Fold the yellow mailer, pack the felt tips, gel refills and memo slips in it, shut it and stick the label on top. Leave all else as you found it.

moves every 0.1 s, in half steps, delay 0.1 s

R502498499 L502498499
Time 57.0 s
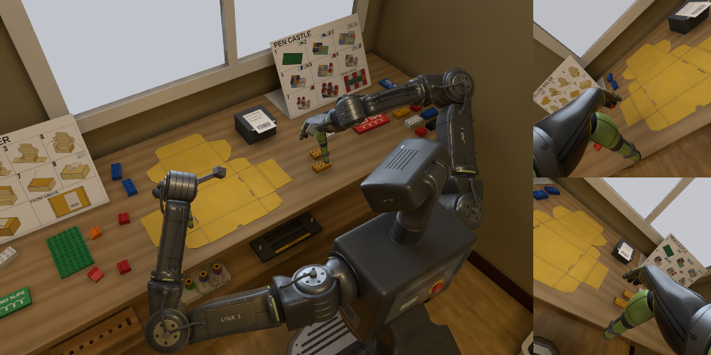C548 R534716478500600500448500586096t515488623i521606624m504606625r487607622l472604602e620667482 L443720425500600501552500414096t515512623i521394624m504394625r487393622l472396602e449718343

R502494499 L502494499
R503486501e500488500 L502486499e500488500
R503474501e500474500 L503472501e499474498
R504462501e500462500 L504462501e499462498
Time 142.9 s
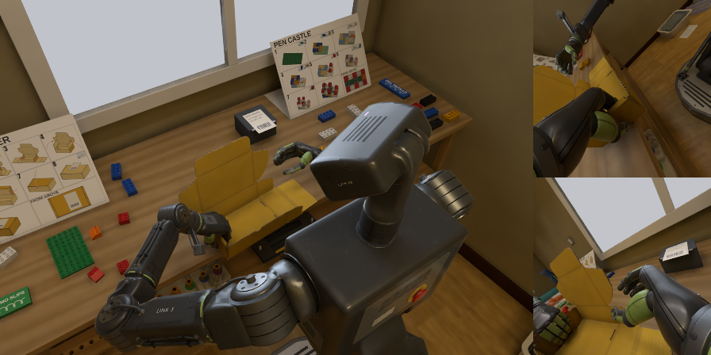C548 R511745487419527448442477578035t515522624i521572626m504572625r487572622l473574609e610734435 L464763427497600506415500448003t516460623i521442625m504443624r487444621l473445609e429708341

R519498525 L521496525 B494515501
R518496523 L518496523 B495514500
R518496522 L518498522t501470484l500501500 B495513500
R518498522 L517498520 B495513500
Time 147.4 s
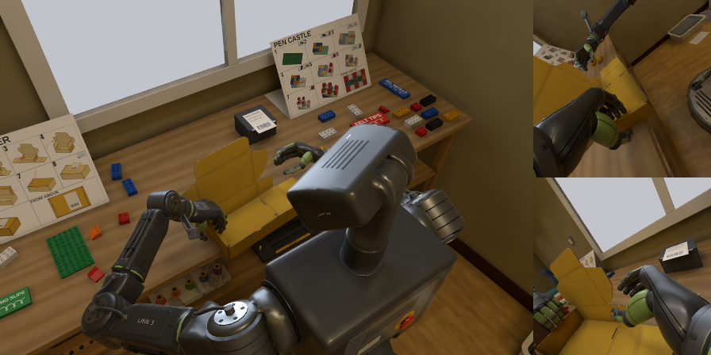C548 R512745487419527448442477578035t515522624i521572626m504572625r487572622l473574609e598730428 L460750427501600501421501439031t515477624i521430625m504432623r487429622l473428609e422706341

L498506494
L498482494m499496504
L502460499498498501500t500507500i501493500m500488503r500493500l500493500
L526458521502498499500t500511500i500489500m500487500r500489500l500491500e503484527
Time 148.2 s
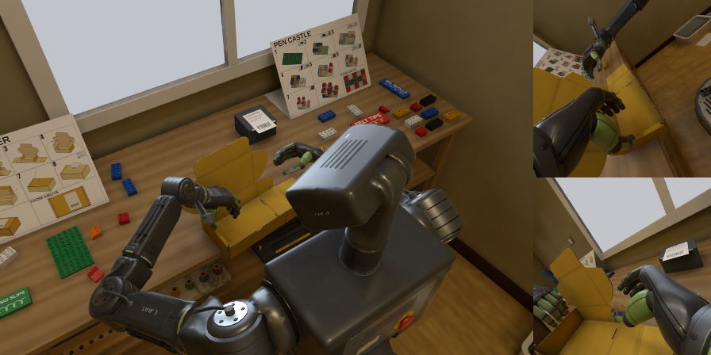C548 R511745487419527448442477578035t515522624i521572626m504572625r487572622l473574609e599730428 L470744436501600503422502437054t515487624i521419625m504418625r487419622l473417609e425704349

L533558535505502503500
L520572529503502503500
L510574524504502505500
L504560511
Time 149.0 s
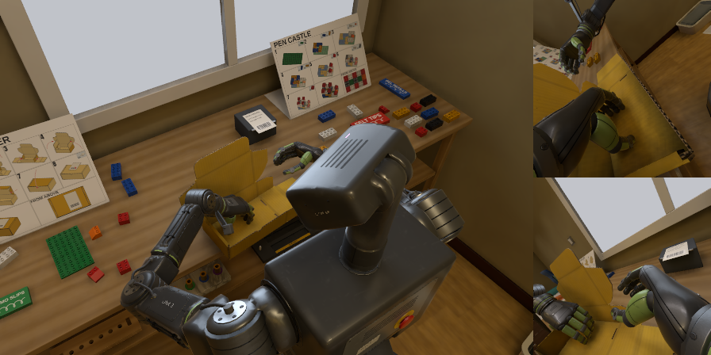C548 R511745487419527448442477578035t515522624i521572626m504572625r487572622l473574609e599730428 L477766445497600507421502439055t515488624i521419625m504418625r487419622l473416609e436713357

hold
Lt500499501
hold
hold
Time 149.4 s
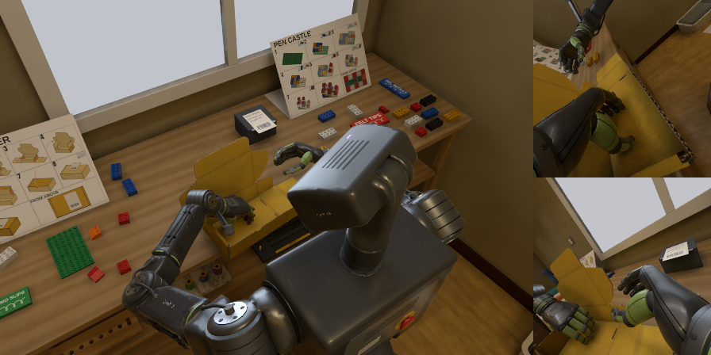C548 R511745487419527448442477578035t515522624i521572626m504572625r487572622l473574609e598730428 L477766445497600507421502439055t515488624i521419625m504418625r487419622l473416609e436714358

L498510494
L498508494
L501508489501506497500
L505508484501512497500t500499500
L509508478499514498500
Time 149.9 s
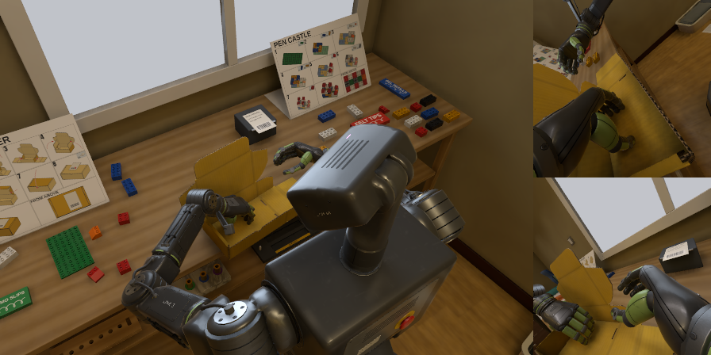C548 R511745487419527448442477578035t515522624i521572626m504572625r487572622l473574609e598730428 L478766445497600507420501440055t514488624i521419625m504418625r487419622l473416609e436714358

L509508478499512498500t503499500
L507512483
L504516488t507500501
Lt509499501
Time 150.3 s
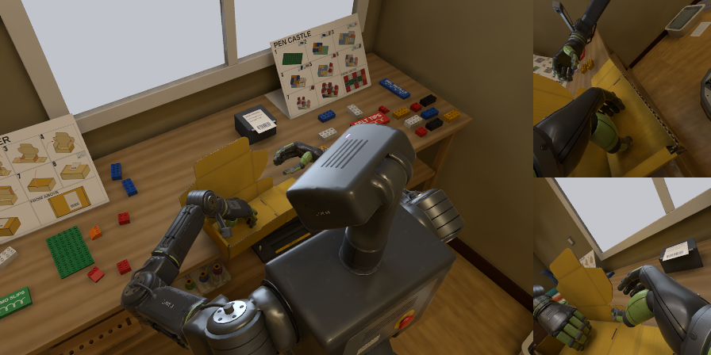C548 R511745487419527448442477578035t515522624i521572626m504572625r487572622l473574609e598730428 L479767443497600507416501446054t509488624i521419625m504418625r487419622l473416609e436714357

Lt510499501
Lt511499501
Lt512499501
R499496496501500497500t500504500i500495500m500496500r500496500l500495500 Lt513498501
R498492482511502488500t501509498i500495499m500498499 Lt514498501i501499501
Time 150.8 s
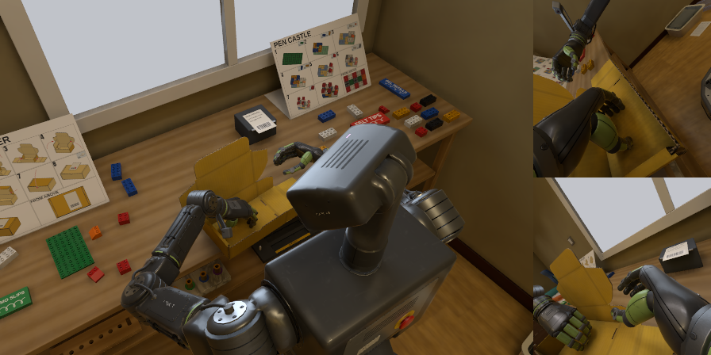C548 R511745487419527448442477578035t515522624i521572626m504572625r487572622l473574609e598730428 L479766443497600508416501446055t510488624i521419625m504418625r487419622l473416609e436714357

R499490465520504478500t500504500i500496500m500496500 Lt515498501
R497488454525504475500t501510498i500495499m500497499l500499500 Lt515498500
R496486451525502475500t500497500i500501500m500501500
R496488449525502475500t500497500i500501500m500500501 Lt512498500
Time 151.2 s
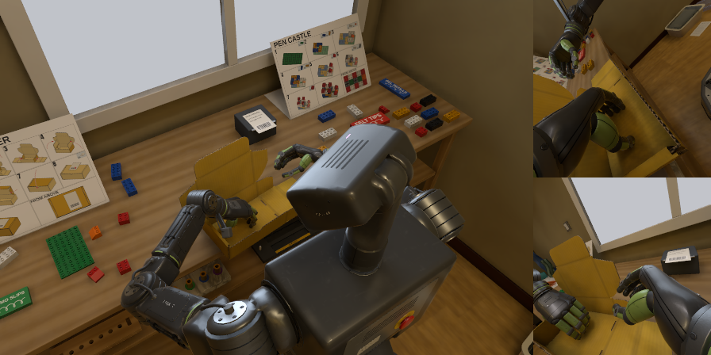C548 R511744480424546455440475576020t516531623i521565625m504567625r487568622l473570609e608728426 L479766443497600508416501446054t515488625i521419626m504418625r487419622l473416609e436714357

R497490446525504473500t499495501m500500501
R496492444525504473500m500499500
R496494442525502475500 Lt508498500
R496496442525502475500 Li500498499
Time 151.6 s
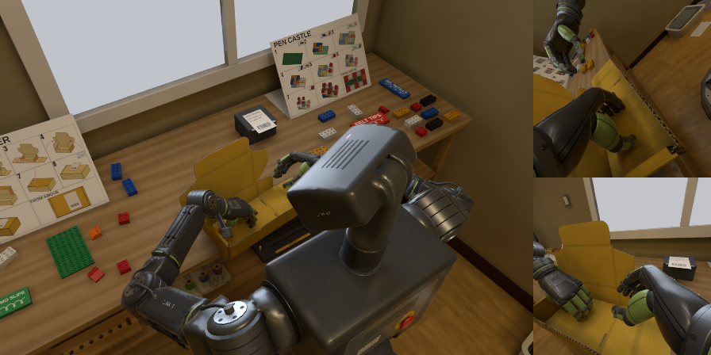C548 R511743469434568467436473572026t515526624i521567625m504567625r487568622l473570609e620720426 L479766443497600508416501446054t518488624i521419626m504418625r487419622l473416609e436714357

R493496441525502475500 Lt507498500
R492500439525502475500 Lt506498500
R491504442525502475500 Lt505498500i500501500
R489506442525502475500
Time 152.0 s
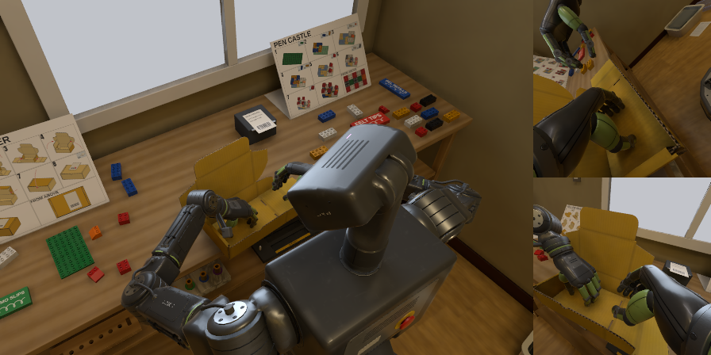C548 R510744457448584482432472568027t515526624i521567625m504567625r487568622l473570609e624717426 L479766443497600507416501446055t518488624i521417625m504418625r487419622l473416609e436714357

R487510443527502474500 Lt505498501
R487514443527502474500 Lt504498501
R487516449526502477500r500499500l500499500
R490526470516502484500t501505500i500498500m500499500
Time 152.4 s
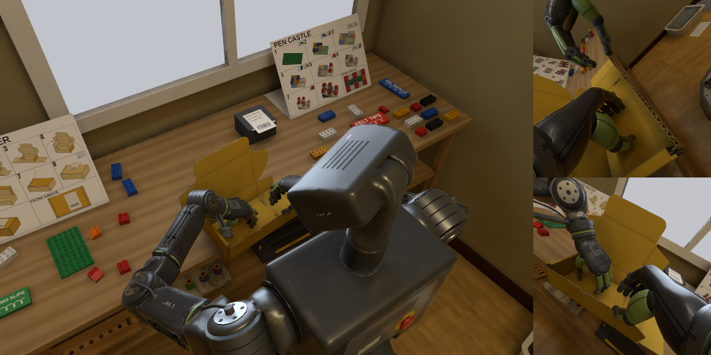C548 R509747446464593500428472563027t515526624i521567625m504567625r487568622l473570609e618725422 L479766442497600507416501446054t517488625i521419625m504418625r487419622l473416609e436714357

R495536491t500502500m500498500r500498500l500498500 L499518492t504498500
R497540503t501506499i500497500l500499500 Lt504499500
R497538503t500499500i500501500m500501500 Lt503499500
R498524501i500500501m500499500
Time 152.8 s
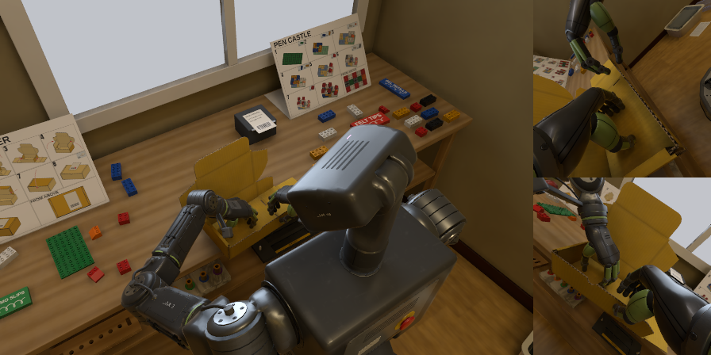C548 R508755444469595505427473563020t516530624i521565625m504566625r487566622l473568609e615730418 L479766442497600507416501446054t517488624i521419625m504418625r487419622l473416609e436714358

Ri500501500
Ri500499500m500499500
Rt500504500i500493499m500495500r500495500l500495500 Lt502499501
Ri500495500
Ri500495500m500495500r500494500l500495500 Li500499501
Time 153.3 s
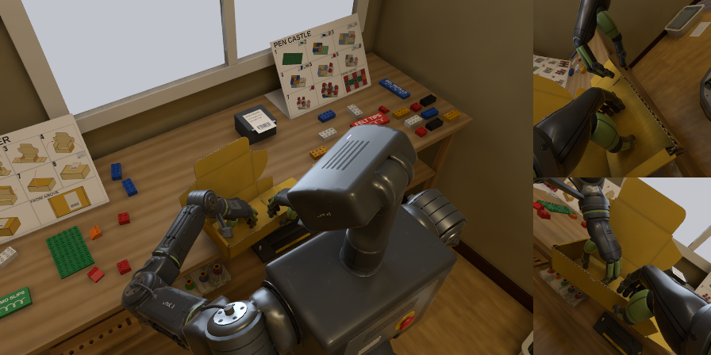C548 R508757444469595505427473563020t515529624i521564625m504564625r487565622l472567609e615731417 L479766442497600507416501446054t516488624i521419625m504418625r487419622l473416609e436714357

Rt500503500i500496500m500495500r500494500l500495500 Lt502499500
Rt500503500i500495500m500495500r500494500l500495500
Rt500503500i500495500m500495500r500494500l500495500 Lt501499500
Rt500504500i500495500m500495500r500494500l500495500 L499518492499502498500
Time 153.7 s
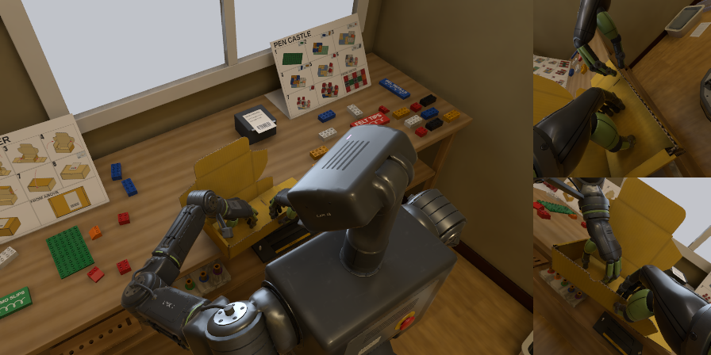C548 R508757444469595505427473563009t515533624i521557625m504557625r487557622l472560609e615731417 L479766442497600507416501446054t516488625i521419626m504418625r487419622l473416609e436714357

Rt499504500i500495500m500495500l500495500 Li500500499
Rt499500500i500497500m500498500r500496500l500495500 L500518494
Rt501510496i500494497m500498498r500497500l500495500 Lt501499500
Rt503525488i499487493m500495496
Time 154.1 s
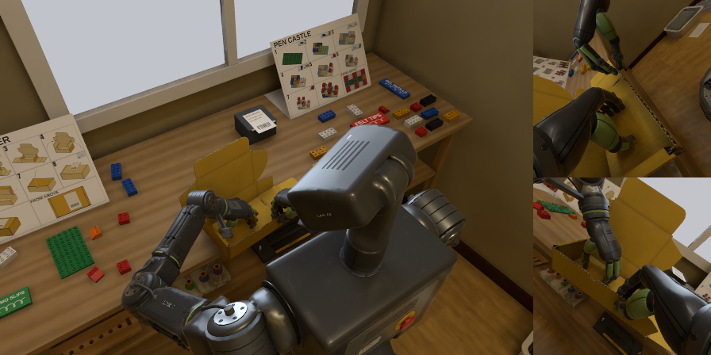C548 R508757444469595505427473563002t515536625i521553626m504552625r487551622l472554609e615731417 L479766442497600507415501447054t516488624i521419625m504418625r487419622l473416609e436714357

Rt505537480i498480489m501492495
Ri498479489 Li500500501
Ri498478489m501492496r500499500 Lt501498501
Rm500491496 L498516494501498497500i500499501
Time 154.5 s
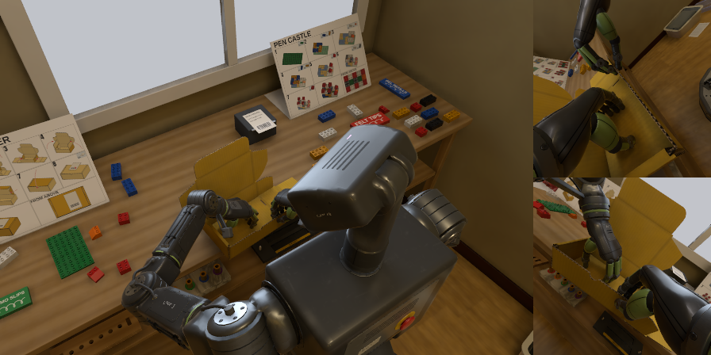C548 R508757444469595505427473563000t516540623i521553625m505551624r487549622l472550609e615731417 L480766442497600507415501447055t516488624i521419625m504418625r487419622l473416609e436714358

Ri498477488m500491495 L494506500499492498500
L492496507499488498500t500498500
L490486514501486497500e494490502
R501496496 L492478513501486497500
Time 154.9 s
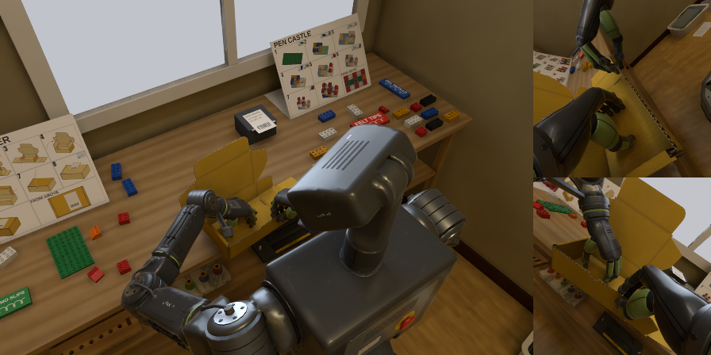C548 R508757445469595505427473563000t516540623i521553625m504550624r487549622l472550609e615731417 L479766443497600506418501443054t516487625i521419626m504418625r487419622l473416609e436714357

R504498486500504500500 L499482503502496499500t499501500
R507500477500510500500t503533482r502495497 L506490492502506499500
R506500473500512500500e496518476 L508496487500512500500
R506498475500512500500m500490495r501494497e495516478 L506498487500512500500
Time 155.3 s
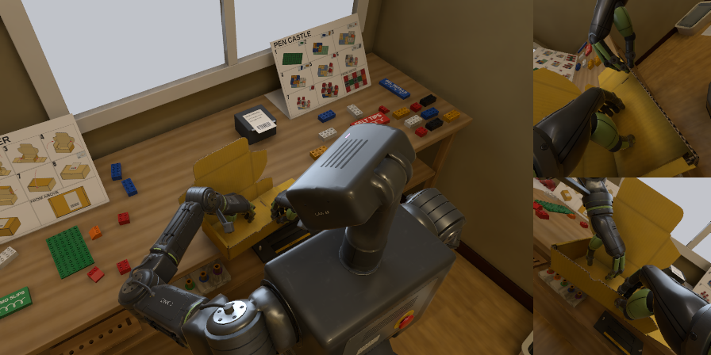C548 R508757442469595506429473565000t516540623i522553625m504551624r487549622l472550609e615732415 L478763444498600507420502440054t515487625i521418626m504418625r487419622l473416609e435712358

R503498484500508500500e495510485 L504508492
L501518496500502500500
L499524498
Rt502525488i498482492m503493496r501498499 L501522497
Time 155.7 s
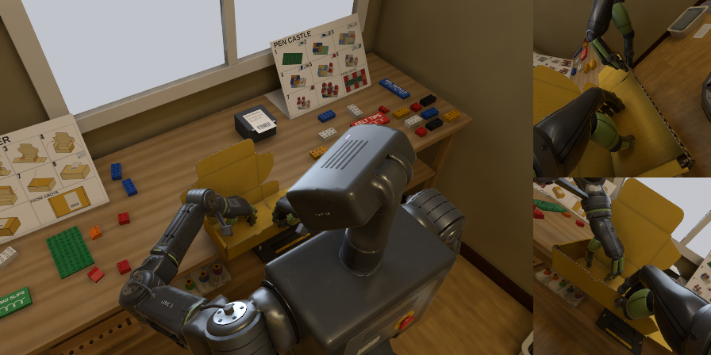C548 R509757439469595508433472569000t516540623i522553625m502550624r487547621l472550609e615734411 L479765443498600507417502445054t515487625i521418626m504418625r487419622l473416609e436713357

Rt501509497i499494498m501498499r500499500
Rt500499500i501501500m499501500r500501500l500501500 L499516496
Rt500497500i501503500m499503500r500503500l500504500
Rt500496500i501505500m499505500r500503499l500505500 Li500500499
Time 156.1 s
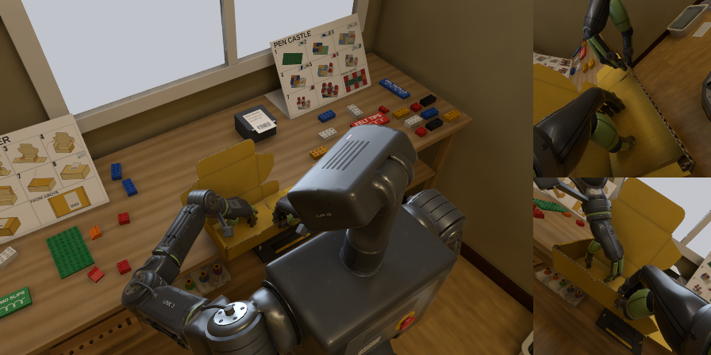C548 R509757439469595508433472569000t516539623i521554626m502551624r487548622l472550609e615734411 L479766443497600507417502445056t515489625i521418626m504418625r487419622l473416609e436713358

Rt500487500i500516500m500515500r500516500l500517500
Rt499488501i500512500m500514501l500514500 Li500501499
Rt499493501i499507500m501510501r501510500l500509500
Rm502504501r501507500l501505500 Lt500498499
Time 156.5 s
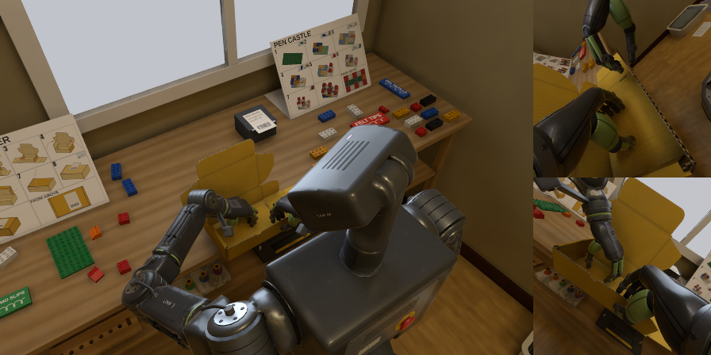C548 R509757439469595508433472569022t516528624i522567626m501564624r487561622l472565609e615734411 L479766443497600506417501445055t515489625i521419625m504418625r487419622l473416609e436713358

hold
Li500499501
Rm501500500l500501500 Lt499497500
R499496498 Lt499497501
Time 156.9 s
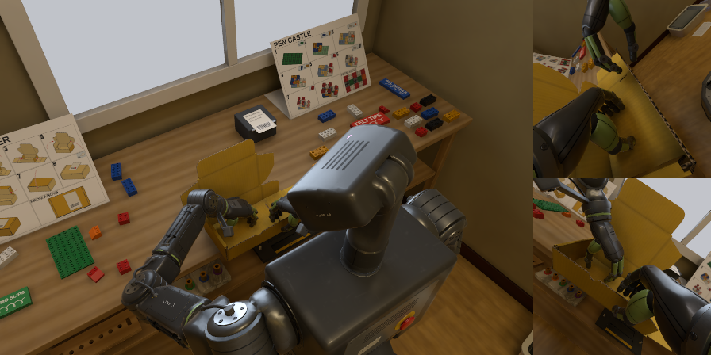C548 R509757439469595508433473569026t515526624i521567626m503568625r488568622l473569609e615734411 L479766443497600507417501445055t515489623i521419625m504418625r487419622l473416609e436713358

R501480497
R503460497 Lt499497501
R503452497
R501454496
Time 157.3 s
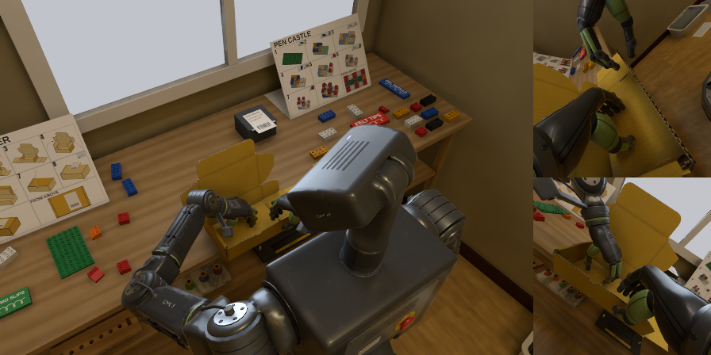C548 R509752439469595508433472569026t515526624i521567626m504568625r488568622l473570609e614734413 L479766443497600507417502445055t515488624i521419626m504418625r487419622l473416609e436713358

R499470498
Lt499497500
Li500498500
hold
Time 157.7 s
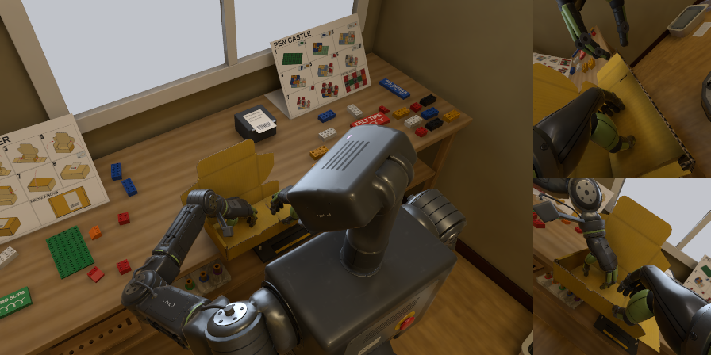C548 R509746438469595508433473569026t515526624i521567626m504568625r488568622l473570609e613733415 L479766443497600507417501445054t515488624i521419625m504418625r487419622l473416609e436713358

hold
hold
Lt499497500
R498500501
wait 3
Re494510489
Re483528461
Re472542440
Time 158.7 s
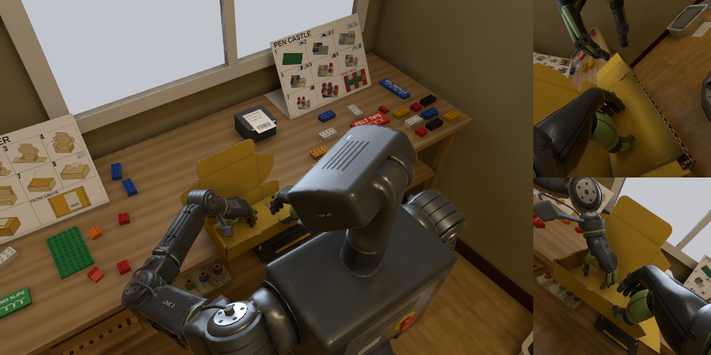C548 R509746438469595508433472569026t515526624i521567626m504568625r488568622l473570609e612734414 L479766443497600507417501445055t515488624i521419625m504418625r487419622l473416609e436713358

Re465542432
Re460540429 Lt498496500
Re454536427 Lt498496501
Re448532427
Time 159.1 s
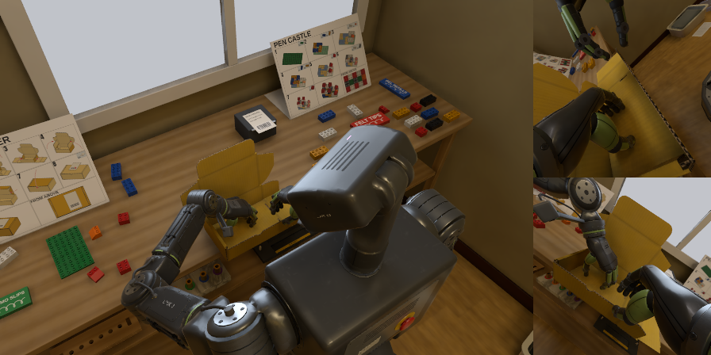C548 R509746438469595507433473569026t515526624i521567626m504568625r488568622l473570609e606743400 L479766443497600507417501445054t515488624i521419625m504418625r487419622l473416609e436713358

Re444526428
R499500503e441520429 Li500501500
Re436514429
Re446508444 Lt499497499
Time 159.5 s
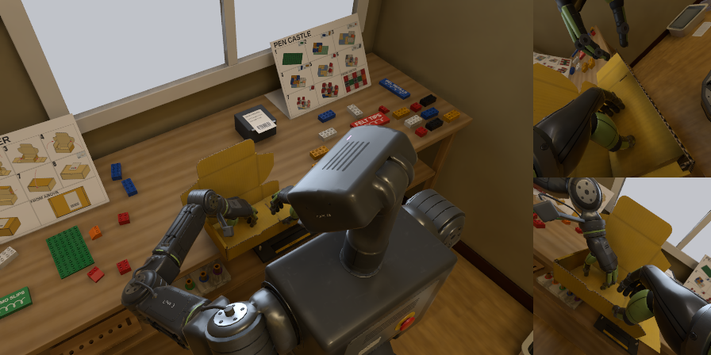C548 R509746438469595507433473569026t515526624i521567626m504568625r488568622l473570609e594749385 L479766443497600506417501444055t515488625i521418626m504418625r487419622l473416609e436713358

Lt500498499
Lt500494499i500504500m500502500
Lt501492500i500505500m500503500
Lt500493500i500504500m500502500
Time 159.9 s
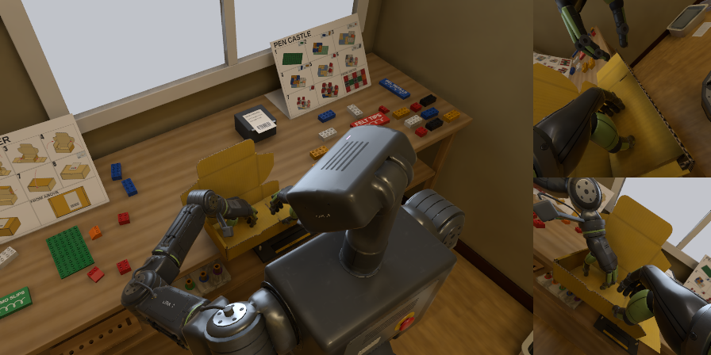C548 R509746438469595508433473569026t515526624i521567626m504568625r488568622l473570609e587750378 L479766443497600507417501445055t515488624i521418625m504419625r487419622l473416609e436713358

Rt500501500i500498500m500499500r500499500l500499500 Lt500494500i500503500
R516500516496504506500t500505500i500494500m500495500r500495500l500495500e524498509 Lt500496500i500501500m500499500
R540504539489510516500e564492527 Lt500497500
R559506552483514525500t500501500i500498500m500499500r500496500l500496500e591484533 Lt500498500i500500499
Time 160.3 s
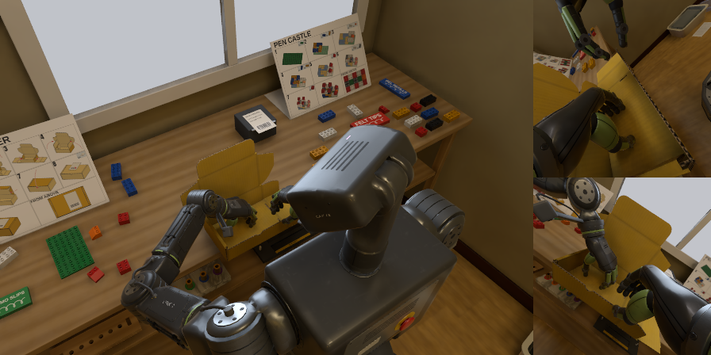C548 R510746439468594507434472570023t515528624i521565626m504566625r488567622l472568609e589750379 L479766443497600507417502445052t515487624i521420626m504420625r487419622l473416609e436713358

R565504550479516526500t501508498i500495498m500498499e583480515
R565504542479516526500t500501500i500499500m500499500e560482491 Lt500498500i500499500
R560510535482516527500t500506499i500497499m500498500 Lm500499500
R556522530482516527500t500508497i500495498m500497499 Lt500498500
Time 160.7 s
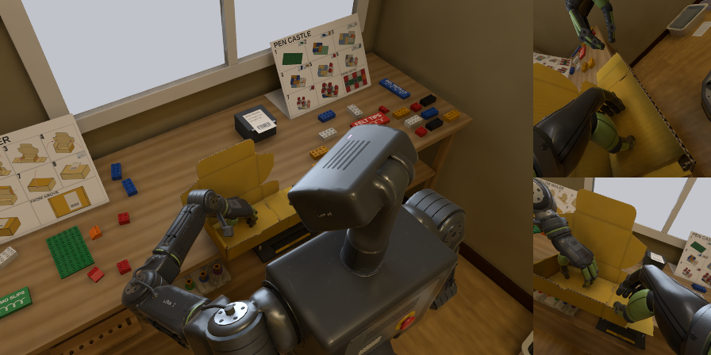C548 R523747449451587498448472581012t516534623i521560625m504563625r488563622l472564609e606746382 L479766443497600506417501445054t515488624i521420625m504420625r487419622l473416609e436713358

R551532525481514525500t500498500i500502500m500499500
R540548520481514525500
R529564518481514525500m500501501
R500556506485510520500t500497501
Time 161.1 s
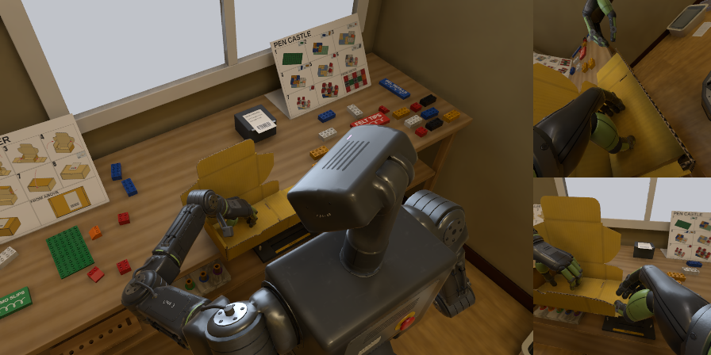C548 R533754455435575493462475589011t515535623i521561625m504561625r488563622l472564609e613743375 L479766443497600507417501445054t515488624i521420625m504419625r487419622l473416609e436713358

R464526493
R442502503496502499500
R441494532491502497500
R443492544486498496500
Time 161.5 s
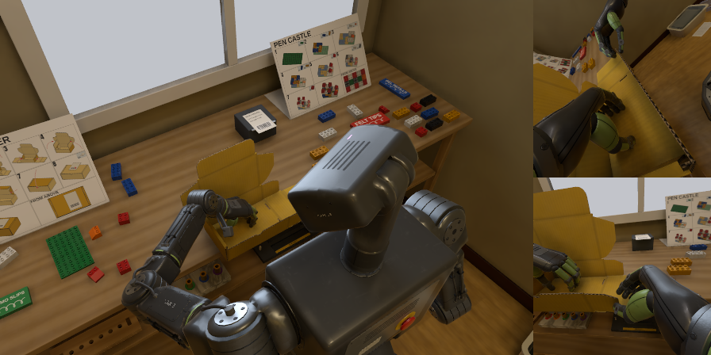C548 R528761455428569491469479593016t515531624i521562625m504562625r488563622l472564609e608745373 L479766443497600507417502445054t515488624i521420625m504419625r487419622l473416609e436713358

R438490535485492494500t500501500e442514568
R436490517487484494500t500502500
R439492499490474495500t500503500
R448492482494470496500
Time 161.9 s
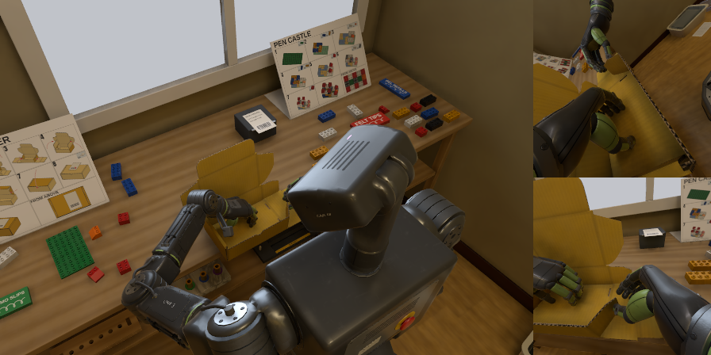C548 R515760462431570480462490592017t514530624i521562625m504562625r488563622l472564609e596748388 L479766443497600507417502445054t515489624i521420625m504419625r487419622l473416609e436713358

R451492468497472497500t501502500
R460492450497482499500t502501500
R474492435500492500500
R487496443t502499500
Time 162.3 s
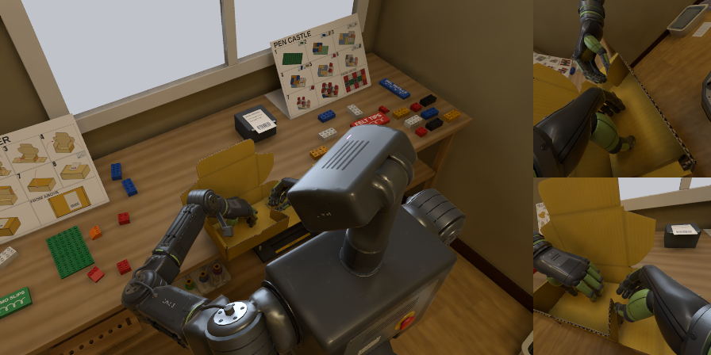C548 R505758455438570465446494584013t514533624i521562625m504562625r488563622l472564609e593747395 L479766443497600507417502445054t516489624i521420625m504419625r487419622l473416609e436713358

R496496474
R499480503t502498500
R501452521t501497500
R504432530
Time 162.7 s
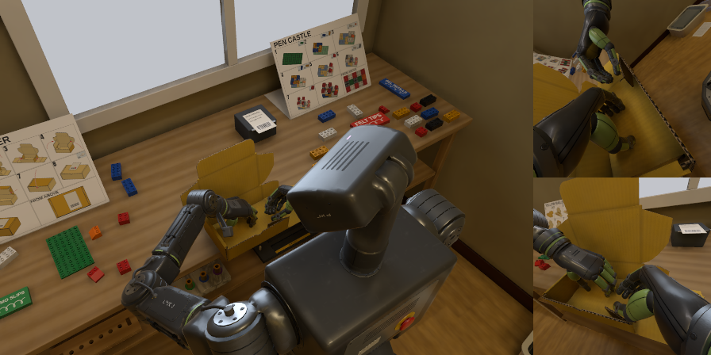C548 R503756448439570464445494583013t516534624i521562625m504562625r488563622l472564609e594748391 L479766443497600507417502445054t515488624i521420625m504419625r487419622l473416609e436713358

R507428534
R520450548501502497500t499500500
R539482571502506493500e506484549
R550504587501506489500e510480549
